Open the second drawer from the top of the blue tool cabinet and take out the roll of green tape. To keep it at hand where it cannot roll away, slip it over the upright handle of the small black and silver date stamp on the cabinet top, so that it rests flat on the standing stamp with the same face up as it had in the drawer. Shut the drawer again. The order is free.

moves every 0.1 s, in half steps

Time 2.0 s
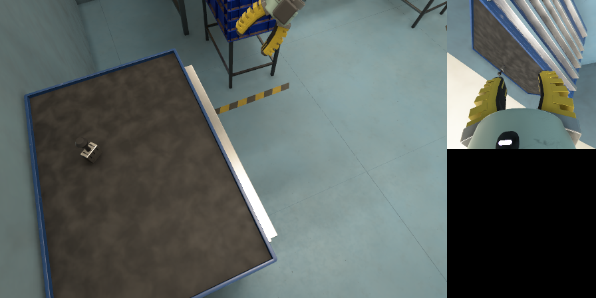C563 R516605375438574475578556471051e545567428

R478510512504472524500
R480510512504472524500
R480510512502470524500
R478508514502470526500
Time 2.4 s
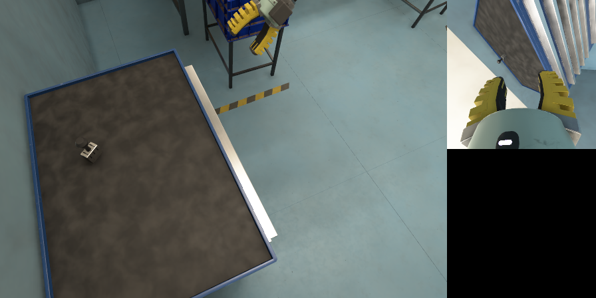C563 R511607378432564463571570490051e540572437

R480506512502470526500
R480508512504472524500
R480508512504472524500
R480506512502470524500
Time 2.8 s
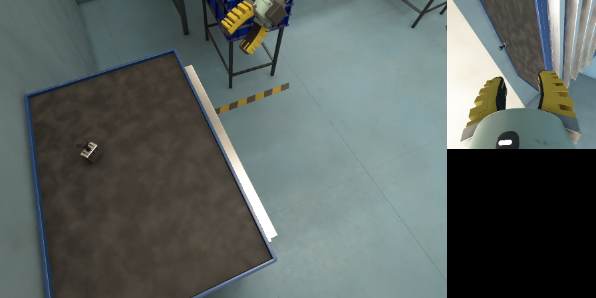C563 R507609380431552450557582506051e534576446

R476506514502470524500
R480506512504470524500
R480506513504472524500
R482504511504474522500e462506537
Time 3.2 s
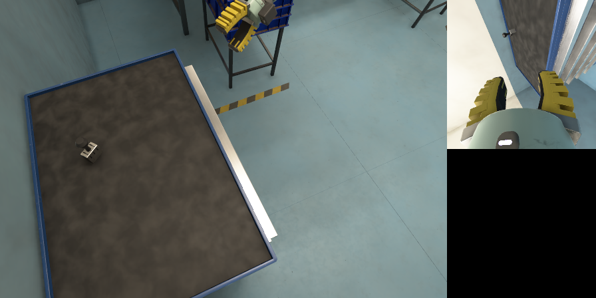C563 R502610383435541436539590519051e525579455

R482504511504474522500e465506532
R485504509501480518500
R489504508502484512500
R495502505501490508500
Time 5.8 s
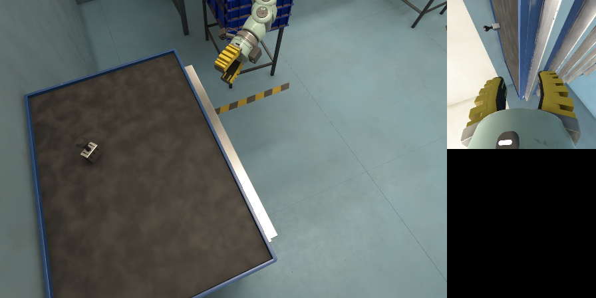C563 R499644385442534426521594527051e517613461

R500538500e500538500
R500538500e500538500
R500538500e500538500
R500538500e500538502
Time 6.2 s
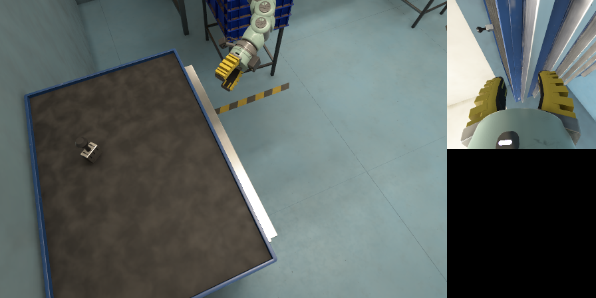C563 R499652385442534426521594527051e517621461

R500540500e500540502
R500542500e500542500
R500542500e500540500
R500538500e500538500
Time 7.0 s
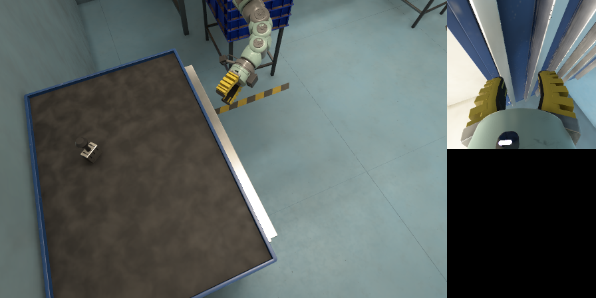C563 R499668385442534426521594527051e517639461

R500536500e500536502
R500538500e500538502
R500536500e502538502
R500530500e502534502
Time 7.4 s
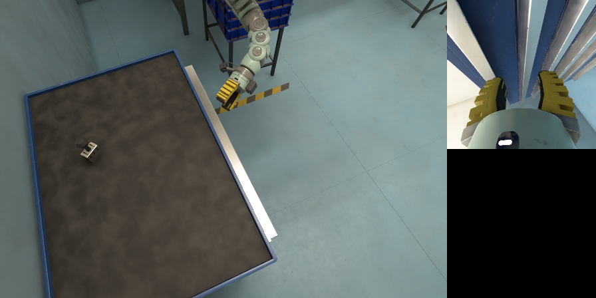C563 R499678385442534426521594527051e517647461

R500522500e502526502
R500514500e500516502
hold
hold
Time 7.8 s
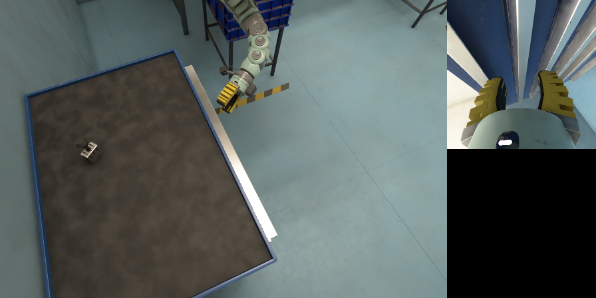C563 R499681385442534426521594527051e517651461

hold
hold
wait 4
R499502496
R491508483
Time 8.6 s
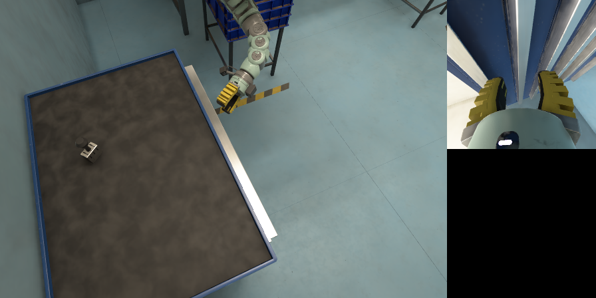C563 R499681384442534426521594527051e517651461

R481514469
R473518460
R470520456
R473518462
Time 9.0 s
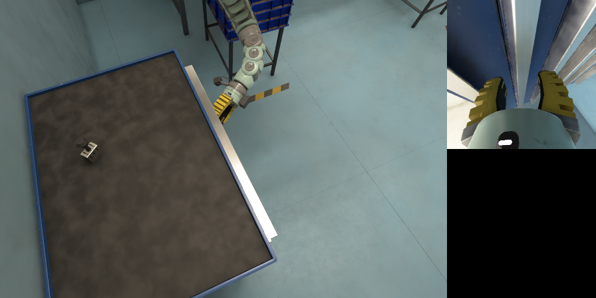C563 R493685376442534426521594526051e516655454

R477516471
R482512477
R485510480
R490506489
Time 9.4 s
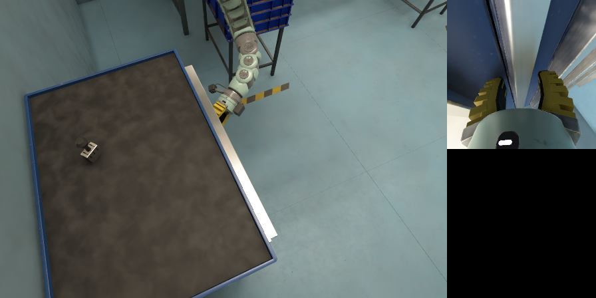C563 R489687371442534426521594527051e515658449

hold
hold
hold
R502500498500500498460
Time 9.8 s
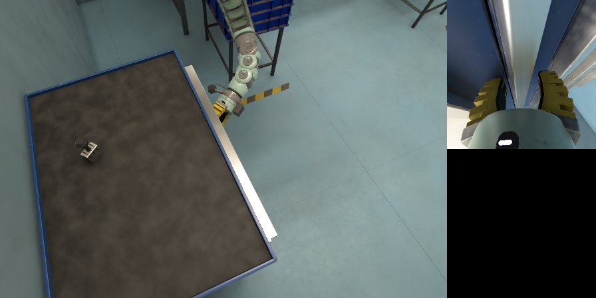C563 R489688371442534426521594527051e514658449

R502500498500500498460
R500500500500500500460
hold
hold
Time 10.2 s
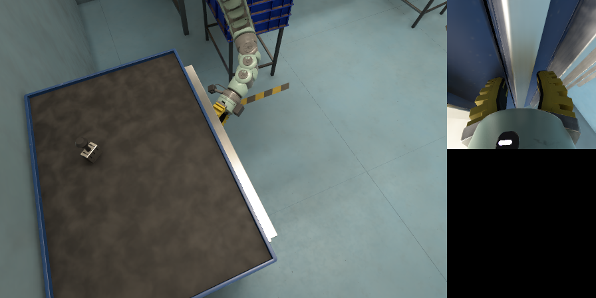C563 R489688371442535426521594527045e515658448

R500498500500500500460
R500498500500500500460
R500500500
hold
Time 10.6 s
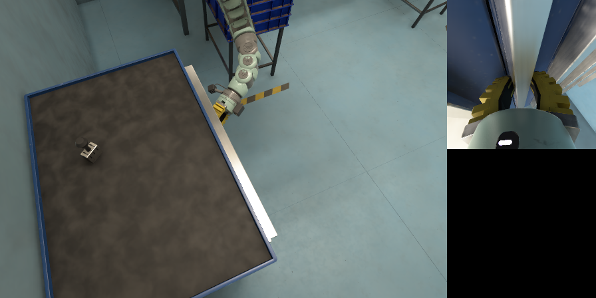C563 R489687371442534426521594527027e514658449

hold
R502502500
R511502502
R522502509
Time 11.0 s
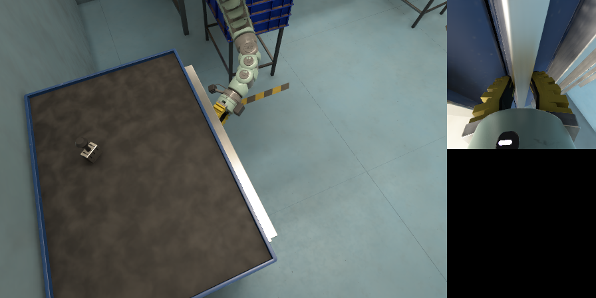C563 R489687371442533426520595526025e514658449

R539502514
R556502521
R571502527
R576502528
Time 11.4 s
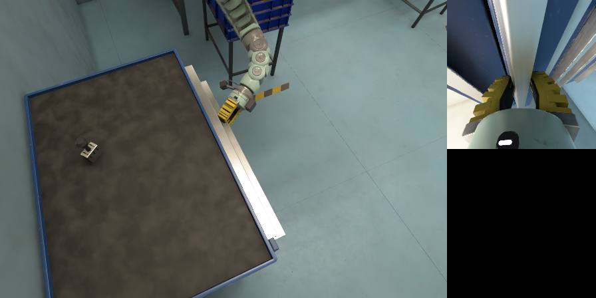C563 R500687376441532426520595525025e518657451

R578502528
R582502529
R586500530
R586500530
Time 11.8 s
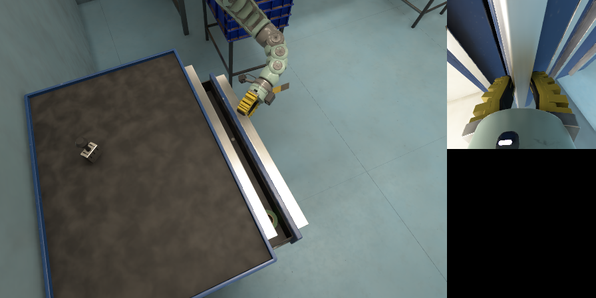C563 R517687383441532426520595525025e526655453

R584500529
R584500527
R586500526
R588500528
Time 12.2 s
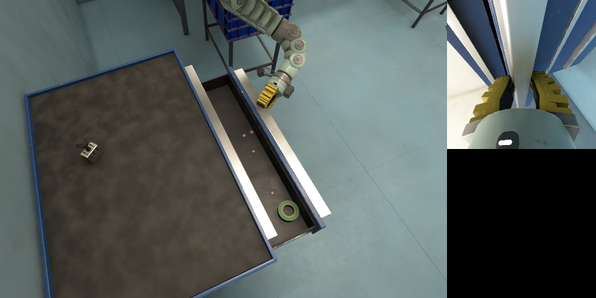C563 R531687389441532426520595524025e536653452

R584500527
R579500521
R568500517
R559498512
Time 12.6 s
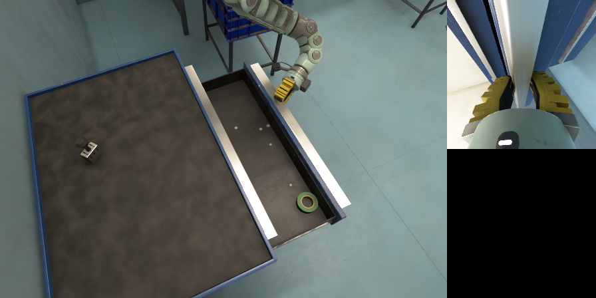C563 R548688396441532426520595525025e547649448

R548498508506498497500
R537498504
R524498498
hold
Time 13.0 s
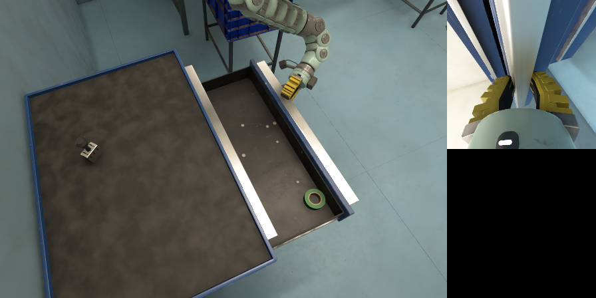C563 R552688398442532426520595525026e553645444

hold
R511498492504500497527
R511496492
R511496492505500495500
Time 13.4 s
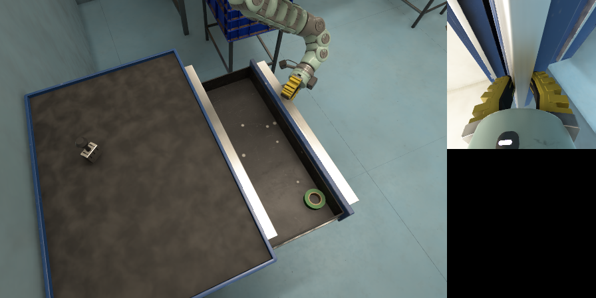C563 R552688398442533426520594526026e553645444

R513496494
R517494495507498495500
R522490496509498492500
R530484497514500489500
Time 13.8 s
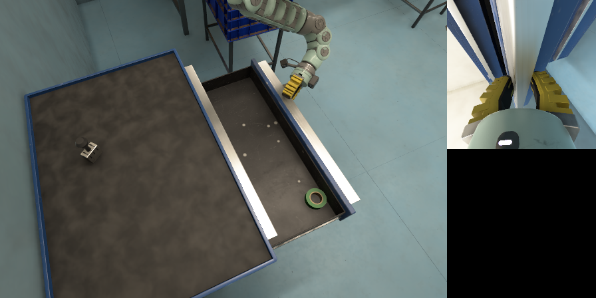C563 R554687398443537427523593529033e552645445

R536476496518500485500
R539476489521498478500
R538474471520498474500
R540470447515496471500
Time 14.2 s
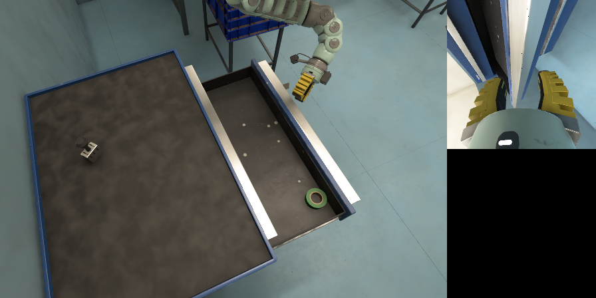C563 R563681393452556433538583542051e554639446

R535470429513496467500
R528470422511496466500
R522470415506494464500
R516470412506492464500
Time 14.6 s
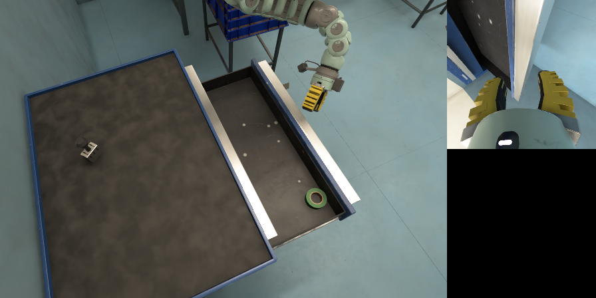C563 R568675376470571436556568549051e555633439

R506474412506492464500
R497476409504492463500
R491482410504492463500
R483484412504492465500e480512439
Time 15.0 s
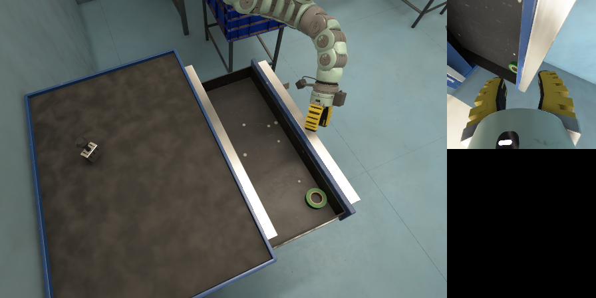C563 R567670357492579439569549554051e553628427

R478488415504490465500e468530430
R477480413502490461500e461520425
R470486418502490463500
R467486426502490465500
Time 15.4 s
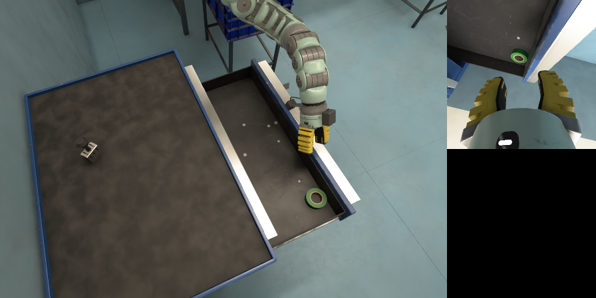C563 R561667339517578440575529560051e546631412

R464484429502490465500
R463482435503490467500
R462482443503490469500
R468484455503492471500
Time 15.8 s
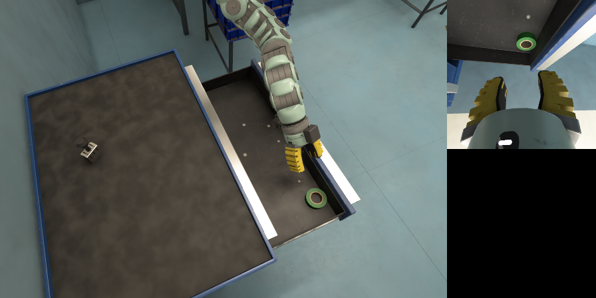C563 R553664325539572443576510564051e534630397

R472484464504494477500
R482490477503494483500
R487494484502496488500
R493498493
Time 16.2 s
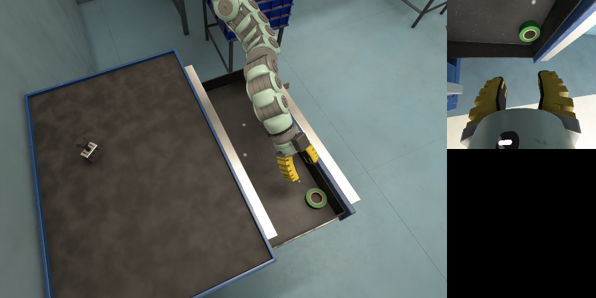C563 R549661320549568445574500567051e525630390

hold
hold
hold
hold
R500506500
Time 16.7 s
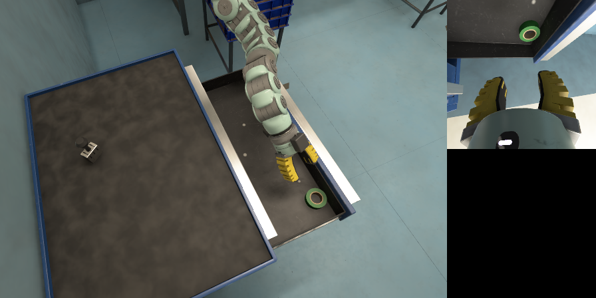C563 R549661320549568446574500567051e525630389

R500518500e500518500
R500534500e500534500
R502546502e498544500
R500544500e498538500
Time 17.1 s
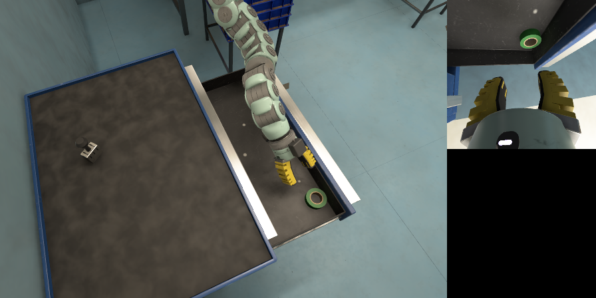C563 R549669320549568446574500567051e524636389

R498540500e500538500
R500534500e502538500
R500524500e502530500
hold
